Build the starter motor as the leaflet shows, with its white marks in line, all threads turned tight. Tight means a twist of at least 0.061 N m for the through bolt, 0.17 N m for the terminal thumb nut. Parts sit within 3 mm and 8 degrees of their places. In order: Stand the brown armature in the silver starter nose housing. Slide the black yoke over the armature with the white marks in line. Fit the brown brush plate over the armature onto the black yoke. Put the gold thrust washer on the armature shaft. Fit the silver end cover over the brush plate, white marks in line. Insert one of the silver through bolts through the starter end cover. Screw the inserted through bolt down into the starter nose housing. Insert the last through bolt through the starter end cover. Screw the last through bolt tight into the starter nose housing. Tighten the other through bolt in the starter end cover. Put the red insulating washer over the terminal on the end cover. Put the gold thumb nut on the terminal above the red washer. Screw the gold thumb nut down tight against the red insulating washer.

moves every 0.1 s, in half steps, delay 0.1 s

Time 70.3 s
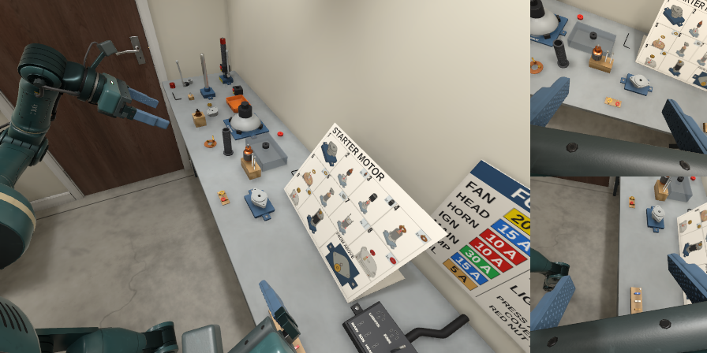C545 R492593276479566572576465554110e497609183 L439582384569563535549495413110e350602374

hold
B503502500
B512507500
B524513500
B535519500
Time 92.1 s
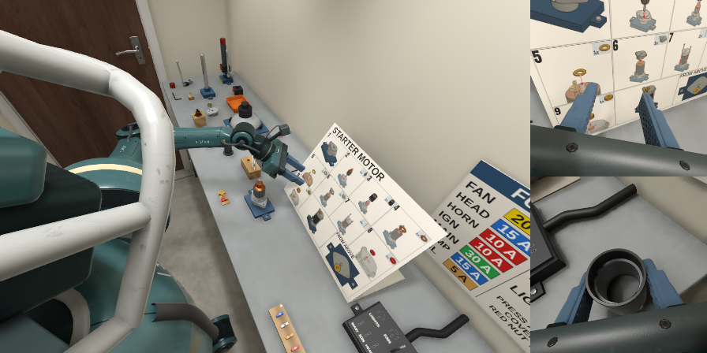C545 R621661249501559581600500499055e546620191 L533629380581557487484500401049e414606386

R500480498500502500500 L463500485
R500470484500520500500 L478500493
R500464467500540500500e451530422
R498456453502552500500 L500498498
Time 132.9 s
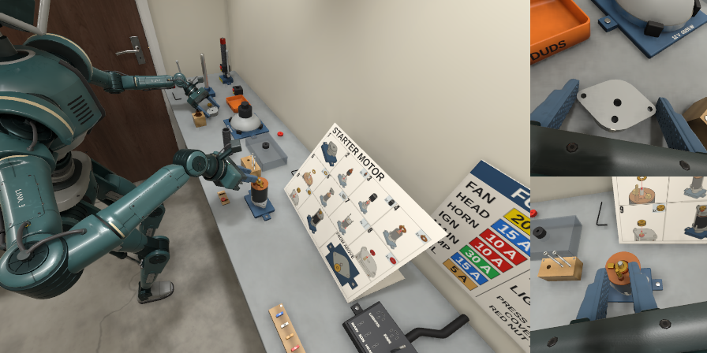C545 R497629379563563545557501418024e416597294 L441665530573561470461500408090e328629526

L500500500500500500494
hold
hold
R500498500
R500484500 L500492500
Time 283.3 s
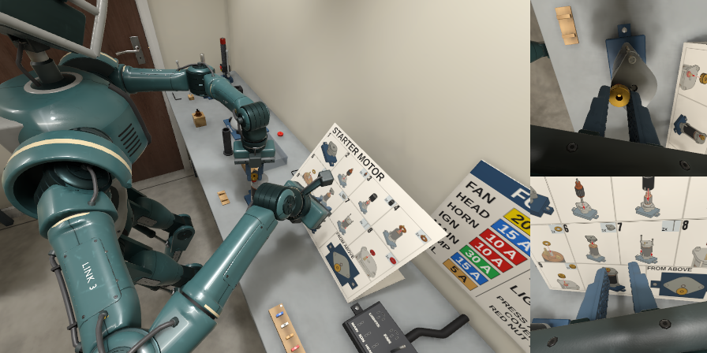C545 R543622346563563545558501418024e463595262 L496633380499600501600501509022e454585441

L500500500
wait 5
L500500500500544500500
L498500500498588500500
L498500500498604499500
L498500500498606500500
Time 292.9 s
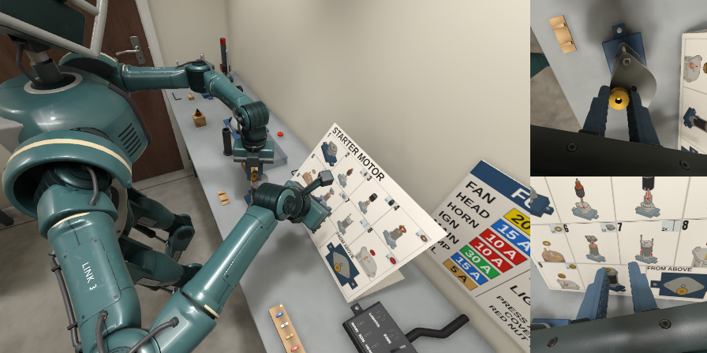C545 R543622346563563545558501418024e463595262 L496633381500600500599500490022e454583442

L500500500500602500500
L500500500500604500500
L500500500502604500500
L500500500502604500500
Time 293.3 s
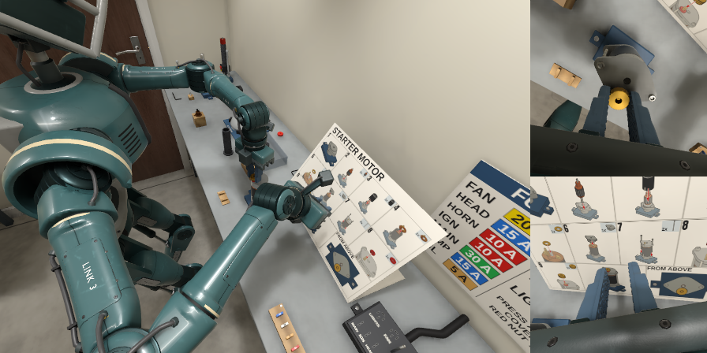C545 R543622346563563545558501418024e463595262 L496633381499600499565500424022e454583443

L500500500500604500500
L500500500500604500500
L500500500502604500500
L500500500502604500500
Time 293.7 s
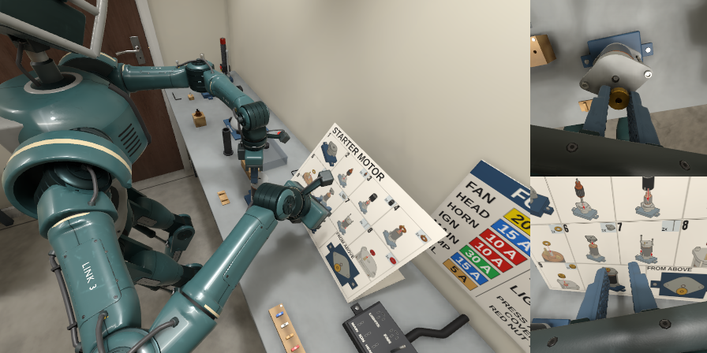C545 R543622346563563545557501418024e463595262 L496633380499600500492499400022e454582442

L500500500500604500500
L500500502500606500500
L500500502501606498500
L500500502501604498500
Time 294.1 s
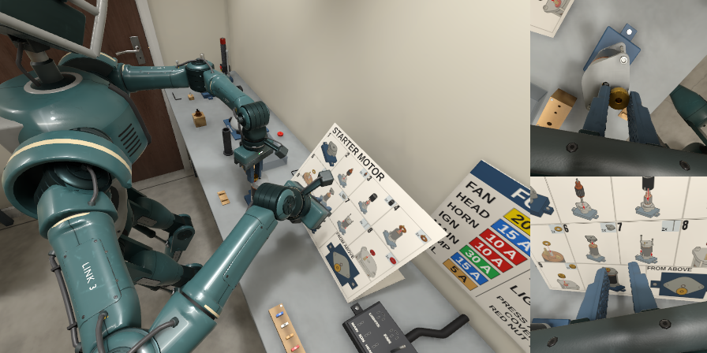C545 R543622346563563545557501418024e463595262 L496633380499600499423499436022e454582442

L500500502502604500500
L500500502502604500500
L500500502502604500500
L500500502502604500500
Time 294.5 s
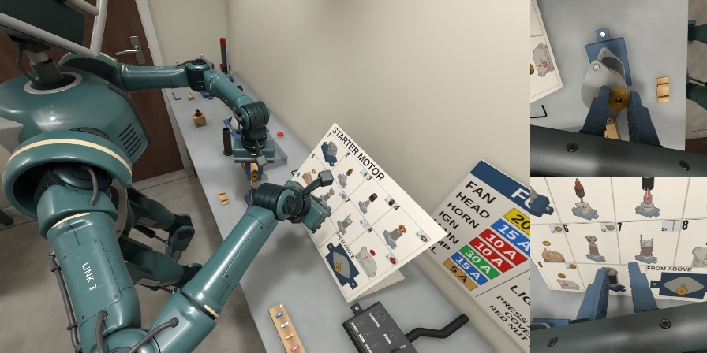C545 R543622346563563545557501418024e463595262 L496633380499600499400499509022e454582443

L500500502502604500500
L500500502502604500500
L500500502501604498500
L500500502501604498500
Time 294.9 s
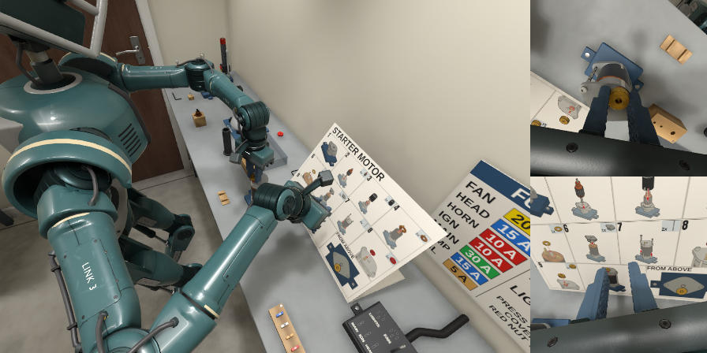C545 R543622346563563545558501418024e463595262 L496633380499600500435500576022e454582442

L500500502502604500500
L500500502500604500500
L500500502502604500500
L500500502502604500500
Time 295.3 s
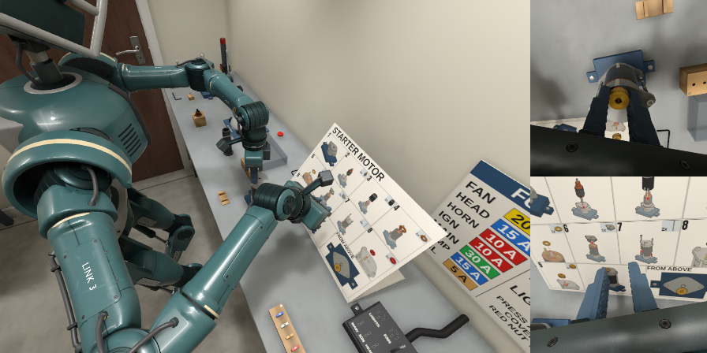C545 R543622346563563545558501418024e463595262 L496633380500600499508501600022e454582443

L500500500502604500500
L500500500502588500500
L500500500502548500500
hold
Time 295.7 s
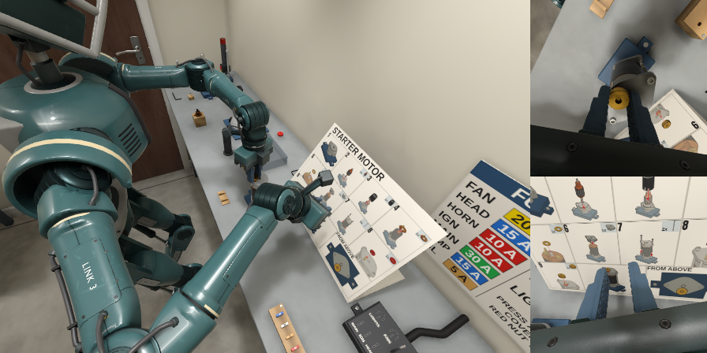C545 R543622346563563545558501418024e463595262 L496633380499600499569501572022e454582443

hold
L500500500500500500510
L500500500500500500509
hold
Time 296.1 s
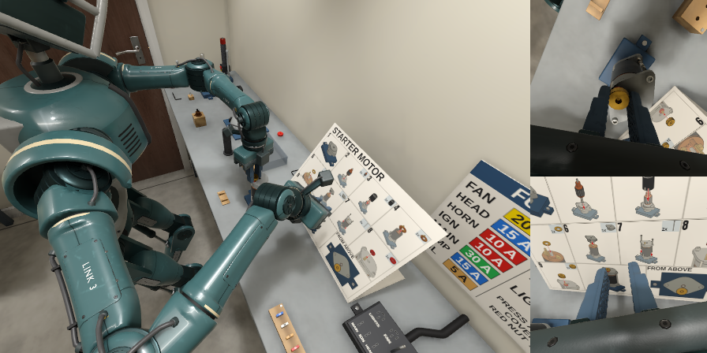C545 R543622346563563545558501418024e463595262 L496633381499600499571501571026e454582443

hold
L500500500502498500500
L500500500500464500500e501506498
L500500500500422500500
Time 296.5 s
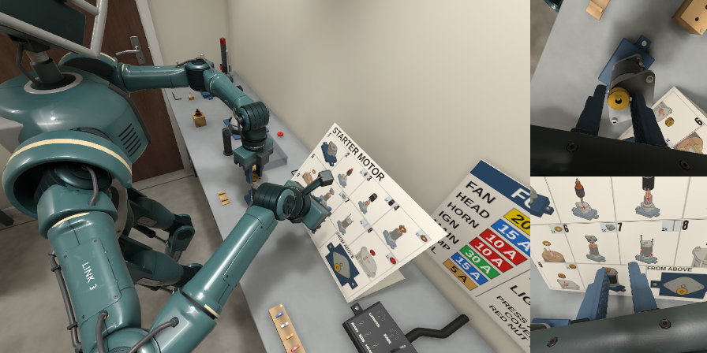C545 R543622346563563545558501418024e463595262 L496633381500600500568500573031e454582442

L500500502500402500500
L500500500500398500500
L500500500498396500500
L500500500498396500500
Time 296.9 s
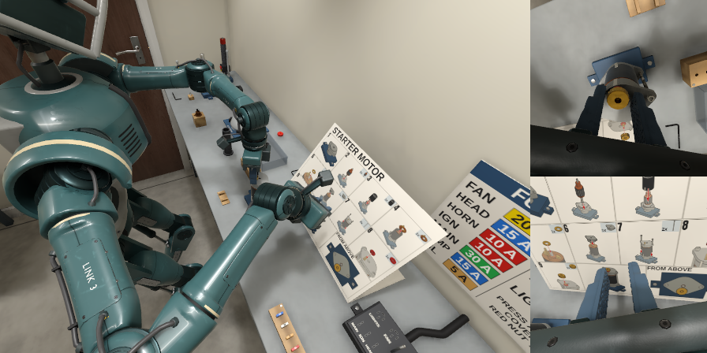C545 R543622346563563545558501418024e463596262 L496633381499600500502500600031e454582442

L500500500500396500500
L500500500500396500500
L500500500500396500500
L500500500500396500500
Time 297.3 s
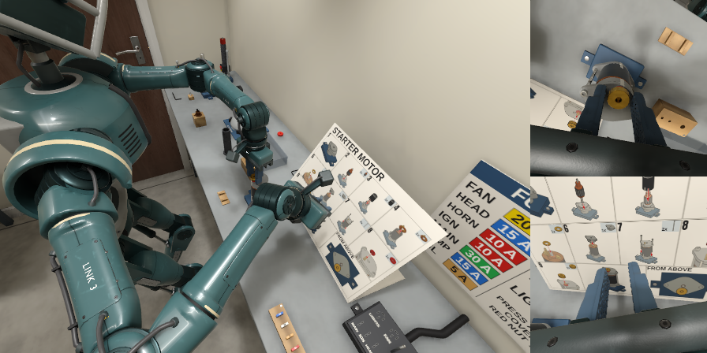C545 R543622346563563545558501418024e463596262 L496633381499600500430500572031e454582442

L500500500500396500500
L500500500500396500500
L500500500498396499500
L500500500498396499500
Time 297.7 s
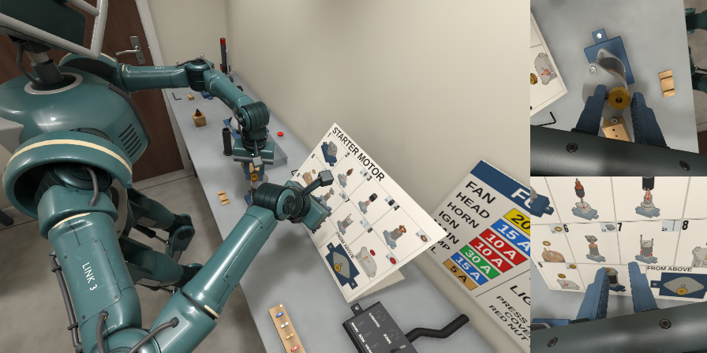C545 R543622346563563545558501418024e463596262 L496633381499600500400499502031e454582442

L500500500500396500500
L500500500500396502500e501508498
L500500500500396500500
L500500500500396500500
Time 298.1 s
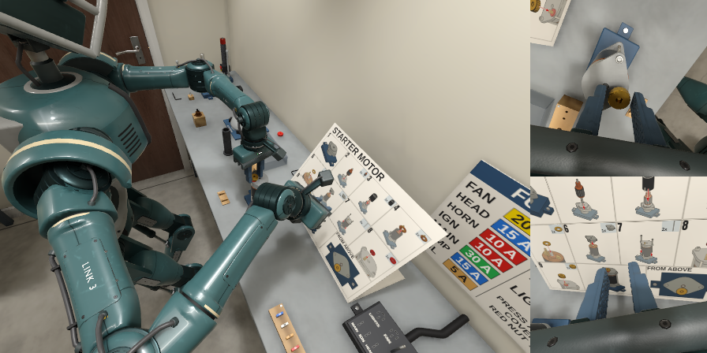C545 R543621346563563545558501418024e463595262 L496633381499600500428499430031e454582442

L500500500498396500500
L500500498498396500500
L500500500500396500500
L500500500500396500500
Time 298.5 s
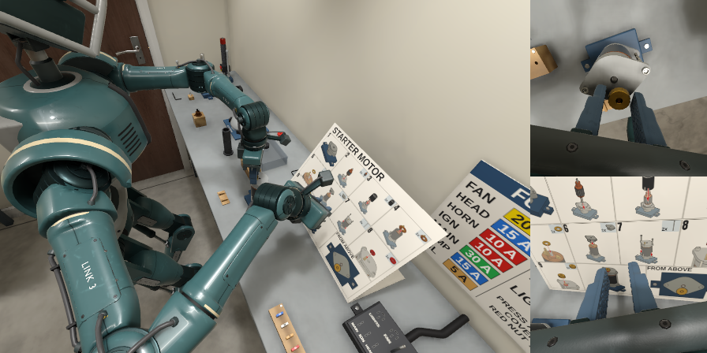C545 R543622346563563545557501418024e463595262 L496633381499600499498499400031e454583443

L500500500500396500500
L500500500500396500500
L500500500500396500500
L500500500500396500500
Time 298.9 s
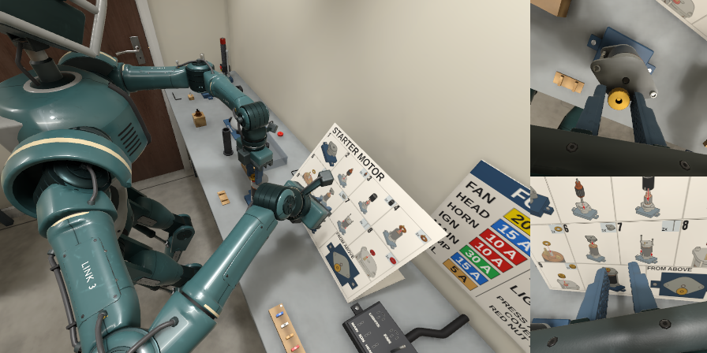C545 R543622346563563545558501418024e463595262 L496633381500600500570500428031e454583443

L500500500500396500500
L500500500498398500500
L500500500498432500500
L500500500500474500500
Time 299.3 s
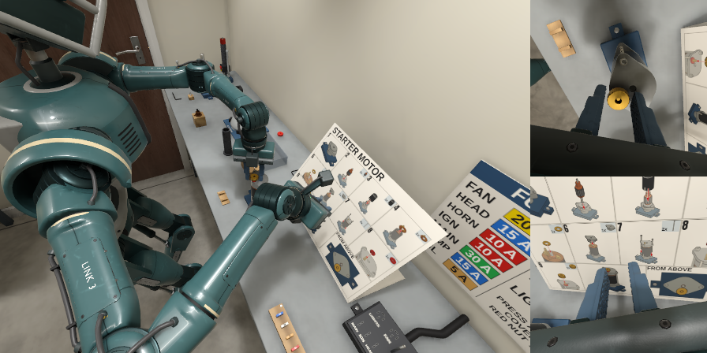C545 R543622346563563545558501418024e463595262 L496633381500600499600500495031e454583443

hold
L500500500500500500500
L500500500500500500494
hold
L500500500500500500494
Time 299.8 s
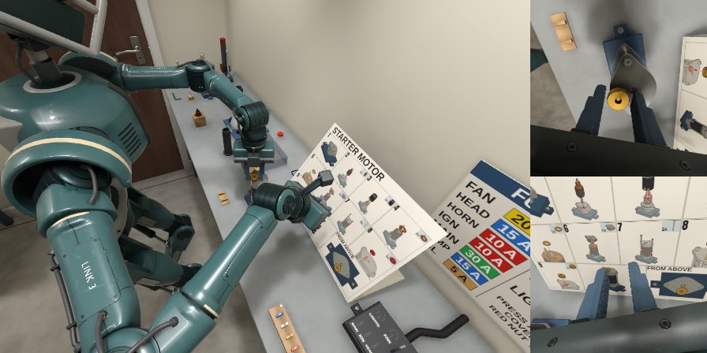C545 R543622346563563545558501418024e463595262 L496633381500600500600500500030e454583443

L500500500500500500494
hold
L500500500500500500494
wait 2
L500500500500502500500
L500500500500536500500
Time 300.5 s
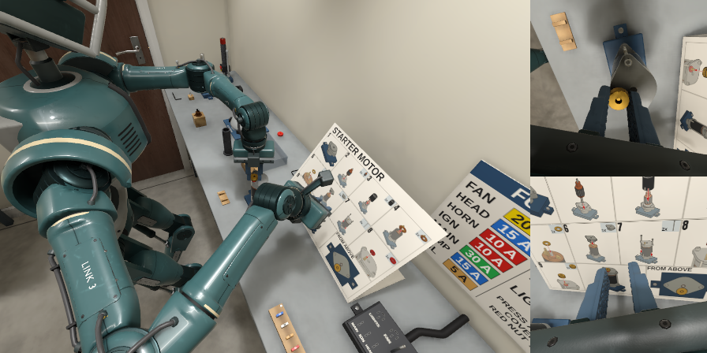C545 R543622346563563545558501418024e463595262 L496633381500600500600500500022e454583443

L500500500500578500500
L500500500500598500500
L500500500500602500500
L500500500502604500500
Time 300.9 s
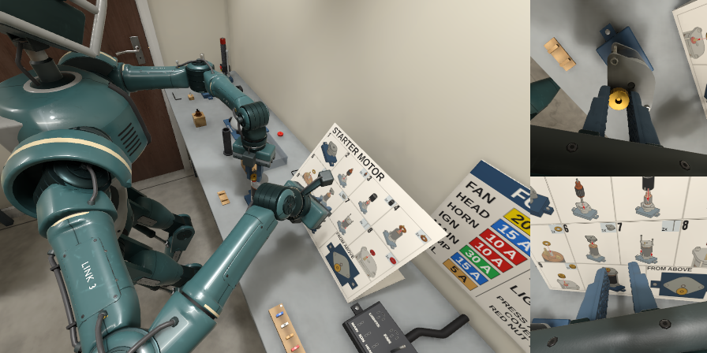C545 R543622346563563545558501418024e463595262 L496633381500600499589500454022e454583443

L500500500502604500500
L500500500502604500500
L500500500500604500500
L500500500500604500500
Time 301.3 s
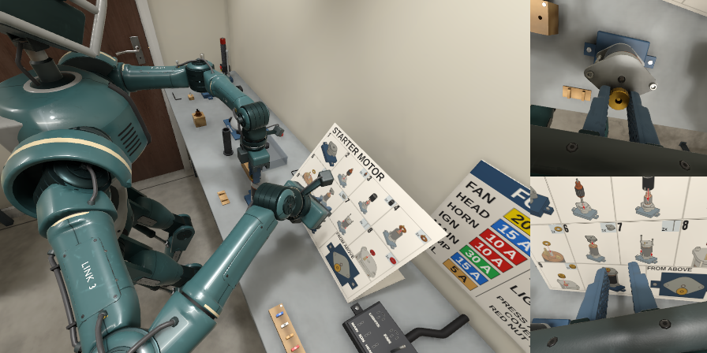C545 R543622346563563545558501418024e463595262 L496633380500600500531500405022e454582442

L500500500502604500500
L500500500502604500500
L500500500502604500500
L500500500502604500500
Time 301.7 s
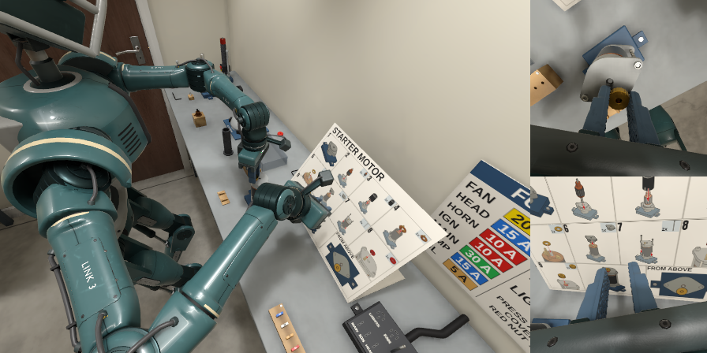C545 R543622346563563545558501418024e463595262 L496633380499600500454499411022e454582442

L500500500502604500500
L500500500500604498500
L500500502500604498500
L500500502502604500500
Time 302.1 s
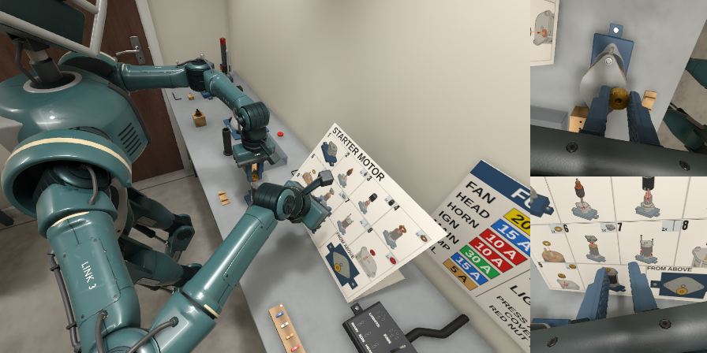C545 R543622346563563545558501418024e463595262 L496633380499600499405499469022e454582442

L500500502502604500500e500508500
L500500502502606500500
L500500502500604500500
L500500502500604500500
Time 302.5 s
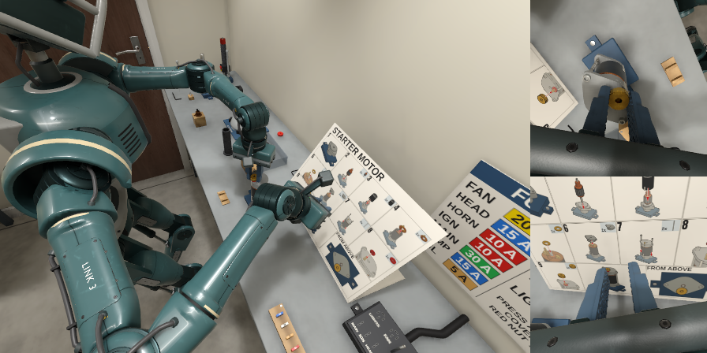C545 R543622346563563545557501418024e463595262 L496633380499600500411500546022e454583442

L500500502502604500500
L500500502501604498500
L500500500500604498500
L500500500500604500500
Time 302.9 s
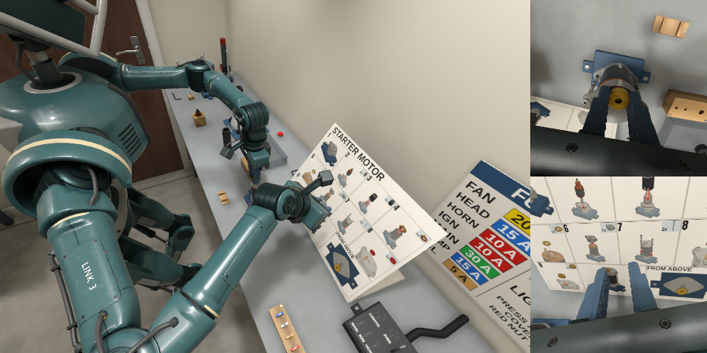C545 R543622346563563545558501418024e463595262 L496634380500600500469500595022e454583443

L500500500502604500500
L500500500502604500500
L500500500502602500500
L500500500502570500500
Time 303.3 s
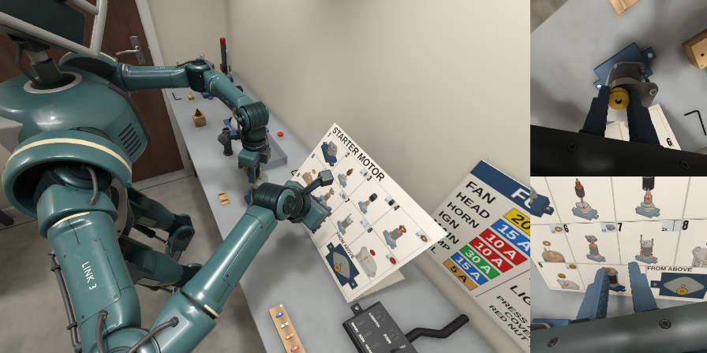C545 R543622346563563545558501418024e463595262 L496634381500600499546501589022e454582443

hold
hold
hold
L500500500500500500510
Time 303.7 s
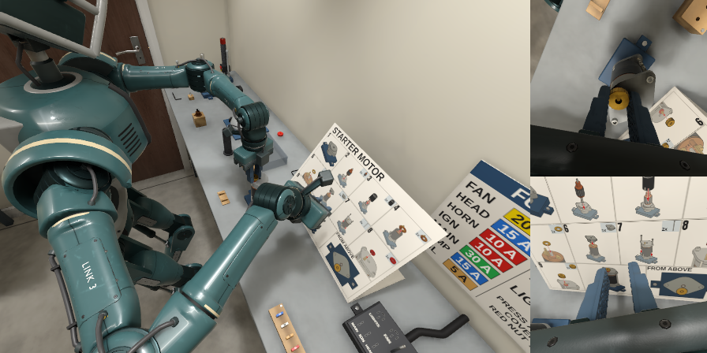C545 R543622346563563545558501418024e463595262 L496634381499600499570501571022e454582443

L500500500500500500509
hold
hold
L500500500500484500500
